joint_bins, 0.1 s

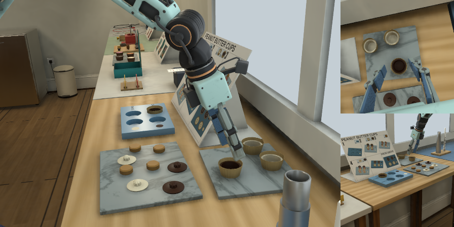R joints 12 38 -23 92 32 37 -35, 595 -282 89, 33 -9 -94, -28 -96 0, 69. Torso joints 321. Camera 149 -833 436, 44 82 -36, 87 -49 -5

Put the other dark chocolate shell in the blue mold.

130 131 130 128 130 125 126 127 128
